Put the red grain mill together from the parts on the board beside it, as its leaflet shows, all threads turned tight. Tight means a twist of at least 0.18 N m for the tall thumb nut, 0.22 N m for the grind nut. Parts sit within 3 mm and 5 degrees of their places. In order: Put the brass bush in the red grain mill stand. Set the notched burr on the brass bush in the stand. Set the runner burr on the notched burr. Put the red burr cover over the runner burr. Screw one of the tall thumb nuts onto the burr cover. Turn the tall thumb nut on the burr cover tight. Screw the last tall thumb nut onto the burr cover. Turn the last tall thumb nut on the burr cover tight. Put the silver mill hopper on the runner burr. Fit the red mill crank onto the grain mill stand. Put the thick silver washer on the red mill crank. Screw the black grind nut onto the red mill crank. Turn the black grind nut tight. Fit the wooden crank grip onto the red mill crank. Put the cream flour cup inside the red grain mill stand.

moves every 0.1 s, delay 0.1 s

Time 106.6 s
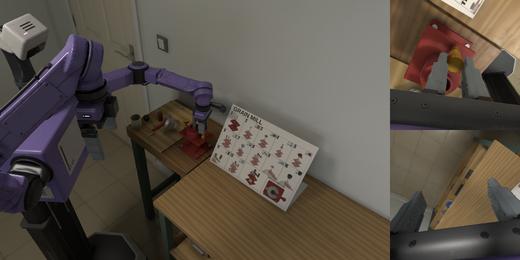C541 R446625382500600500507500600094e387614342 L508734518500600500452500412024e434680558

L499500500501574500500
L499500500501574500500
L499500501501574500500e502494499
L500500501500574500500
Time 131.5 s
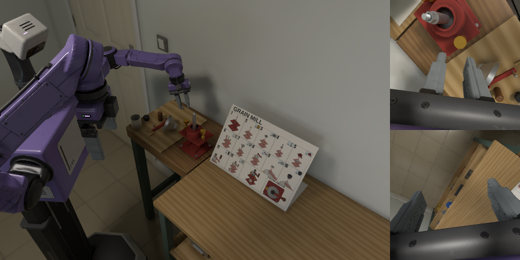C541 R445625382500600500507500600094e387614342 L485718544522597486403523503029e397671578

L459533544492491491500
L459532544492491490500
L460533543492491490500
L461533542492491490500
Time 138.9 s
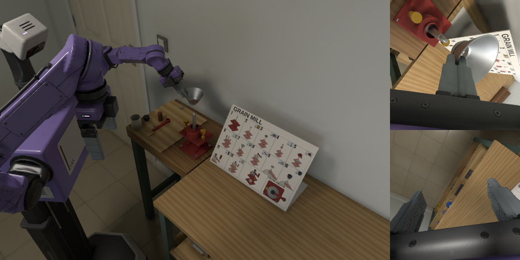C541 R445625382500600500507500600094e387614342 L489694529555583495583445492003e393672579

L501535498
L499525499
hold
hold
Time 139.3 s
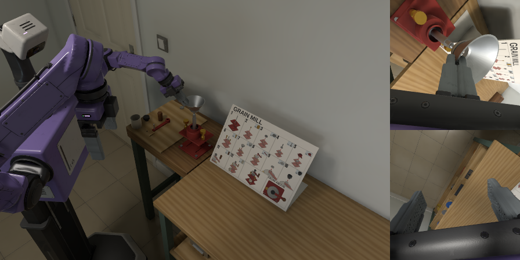C541 R446625383500600500507500600094e387614342 L489703529556583497582444496003e392674579

hold
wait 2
L500504500
L500508499
L500511499501499500500
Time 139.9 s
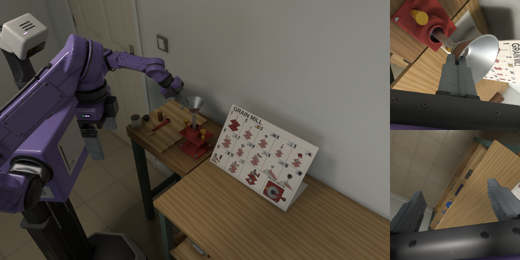C541 R445625382500600500507500600094e387614342 L489704528556583497582444496003e392674579

L500512499
L500515500
L500520500
L499530500
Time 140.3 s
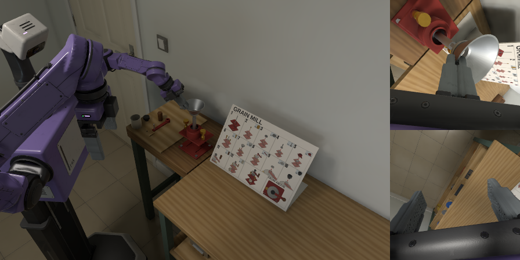C541 R445625382500600500507500600094e387614342 L489708528556583498583444496003e392675579

L499538500
L499540500
L499537500
L499529500
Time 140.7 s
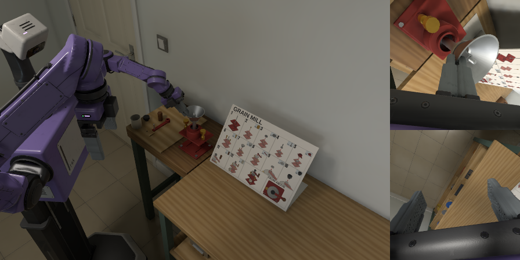C541 R445625382500600500507500600094e387614342 L489718528556583498583444496003e391676579

L499523500
L500517500
L500514500
L500509500
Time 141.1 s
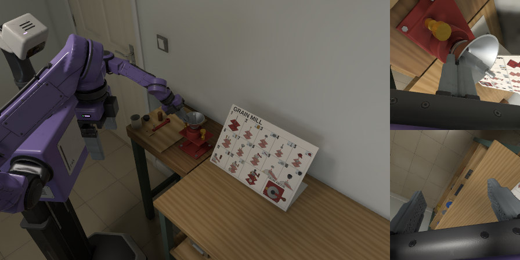C541 R445625382500600500507500600094e387614342 L489727528556583498583444496004e391677579

L500506501500500500500
hold
hold
hold
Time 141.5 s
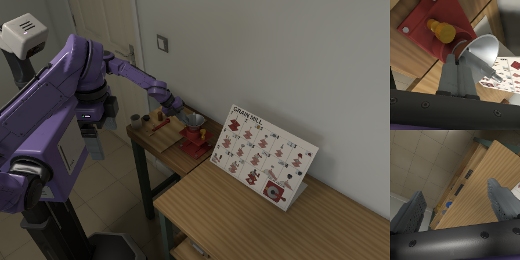C541 R446625382500600500507500600094e387614342 L489729528556582497582443496003e391677579

L500501501500500500515
hold
hold
hold
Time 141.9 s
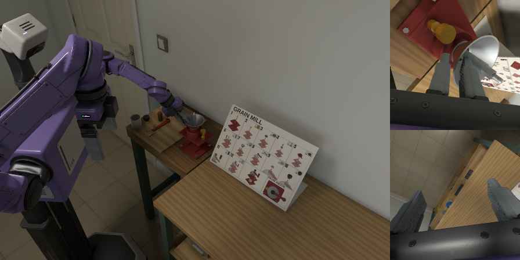C541 R445625382500600500507500600094e387614342 L489729528557582497582443496018e390677579

L495493500
L488482500
L480478502501504501500
L475482506503511503500e471513500
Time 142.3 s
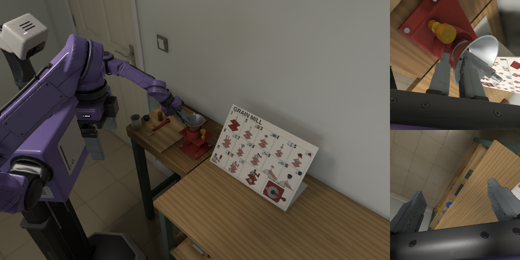C541 R446625382500600500507500600094e387614342 L488728528557582497582443496018e389678579

L473493510505518505500e470514498
L475503512506522506500
L478510513506523506500
L480513513506524506500
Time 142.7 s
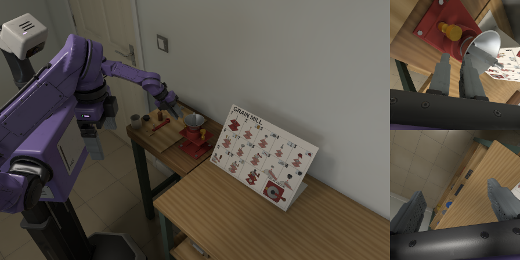C541 R445625382500600500507500600094e387614342 L480724531553585493583447481018e380683579

L481514513506524506500
L480514513507524505500
L480514513507524505500
L480514514507524504500
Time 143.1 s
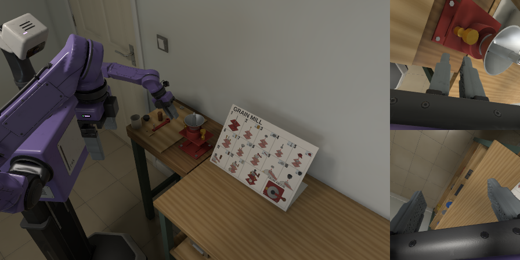C541 R445625382500600500507500600094e387614342 L473728536543589485576455453018e372685578

L480514514508524504500
L481513514508524503500
L481513514508524502500
L481513514508524502500
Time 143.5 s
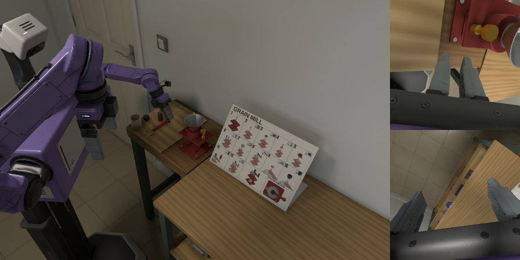C541 R445625382500600500507500600094e387614342 L467732540536592483565462434018e368686577

L481513515509524501500
L480514515509524501500
L481514515509524500500
L481513515508524500500
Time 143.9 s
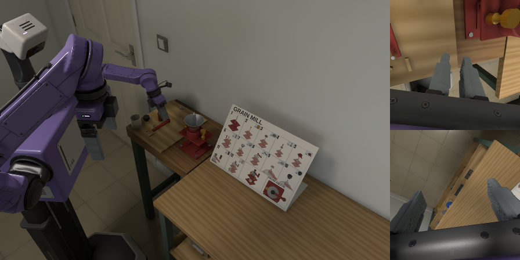C541 R445625382500600500507500600094e387614342 L460737545530594483542471414018e362685576

L481513515508524499500
L481513515508524499500
L482513515508524498503
L482513515508524497500
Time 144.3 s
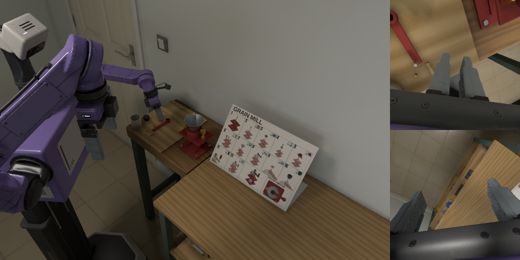C541 R445625382500600500507500600094e387614342 L455741549527595483521477405018e358684574

L482513515508524497500
L482513515508524496500
L482513515508524496503
L482513515507524495500
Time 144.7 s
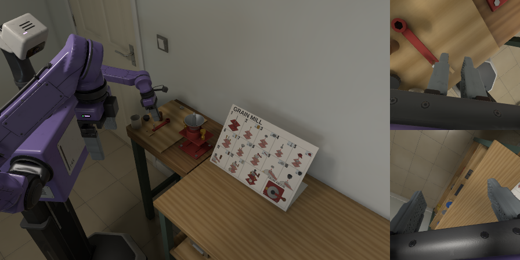C541 R445625382500600500507500600094e387614342 L450745554526595485494486401021e353683572

L483512515507524495500
L483512514506524495500
L484511513506522495504
L487510511505518496500
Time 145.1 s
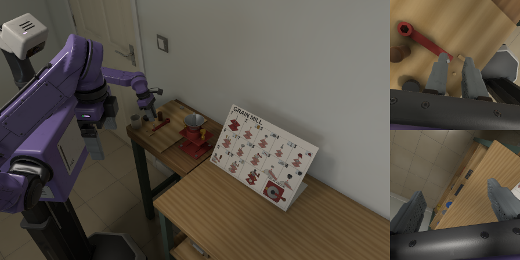C541 R445625382500600500507500600094e387614342 L444750559527595485465495407028e346681569

L491507507504513497500
L495504504
hold
hold
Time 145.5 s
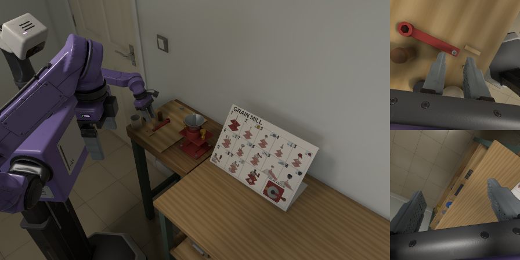C541 R445625382500600500507500600094e387614342 L441752561528595485452500412028e344681568

hold
hold
L503509499
L506519498499500500500
L509528496
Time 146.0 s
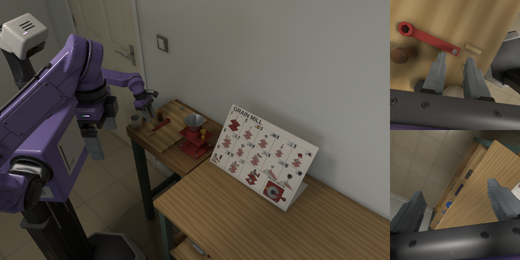C541 R445625382500600500507500600094e387614342 L441752562528595485452500413028e344681568

L509531496
L508528496
L506522496
L504513498
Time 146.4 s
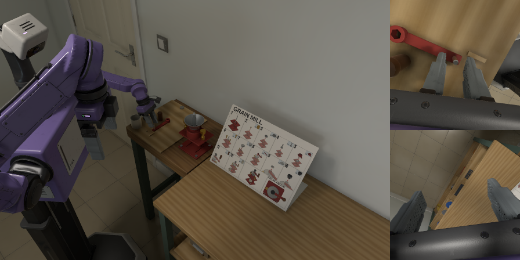C541 R446625382500600500507500600094e387614342 L444761560528595484451499413028e348683570

L502506498
hold
L500501500500500500471
hold
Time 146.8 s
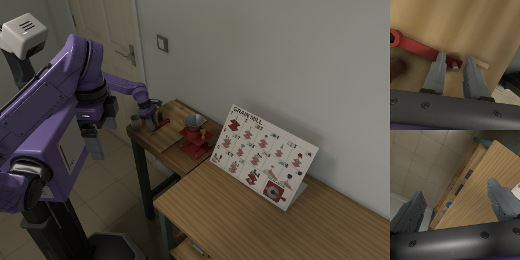C541 R445625382500600500507500600094e387614342 L445765560528595484452500413028e350684571

L500500500
hold
L500498499
L500488496500499500500
L503476491500496500500
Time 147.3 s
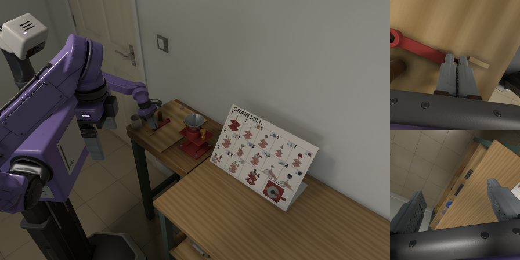C541 R445625382500600500507500600094e387614342 L445765560528595484452500413007e350684571

L513465484500490499500
L524460478500484499500
L533458474500479500500
L538458473500477500500
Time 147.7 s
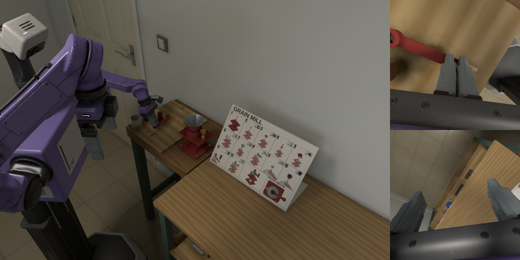C541 R445625382500600500507500600094e387614342 L447756556529595486459499409007e350683571

L539458473500476500500
L539458472500476499500
L539457472501475499500
L538457471501475499500
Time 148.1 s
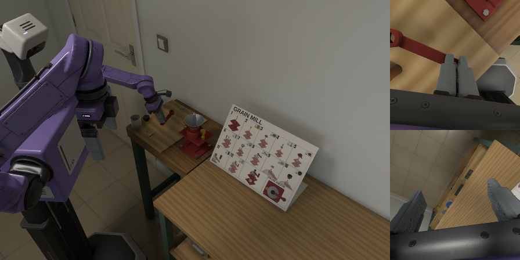C541 R446625383500600500507500600094e387614342 L459743547531595494484499401007e363683576

L538457472500475500500
L538457472500476500500
L538457472500476500500
L538457472500476499500
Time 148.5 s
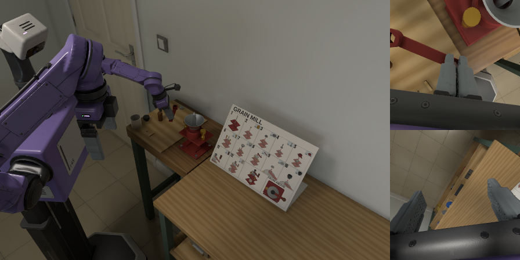C541 R445625382500600500507500600094e387614342 L473728537531595504514500401007e387676580

L538457472500476499500
L537457472500476499500
L537457472500476500500e561469478
L537457471501476500500
